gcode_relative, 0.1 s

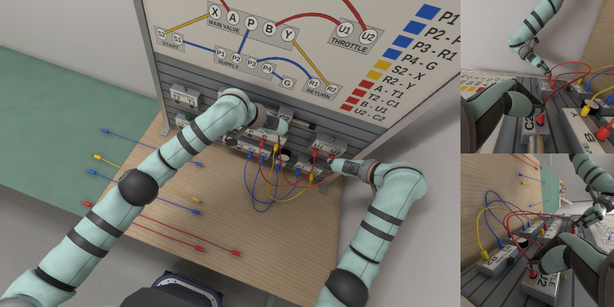R 684 -297 243, 61 1 -79, -7 100 -5, 0, tips 15 34 105, 15 41 105, 5 38 53. L 682 -101 312, 57 -22 -79, 3 97 -25, 0, tips 15 -36 105, 14 -44 106, 5 -38 53. Base. Camera 266 -37 809, 50 8 -86, 33 -94 11

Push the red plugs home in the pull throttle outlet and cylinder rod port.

T1 G91 G1 X1.0 Y0.0 Z-0.6 A0.0 B0.0 C0.0 S0.1
T2 G91 G1 X1.0 Y0.0 Z-0.6
M100 (base) 0.3 0.0 0.0
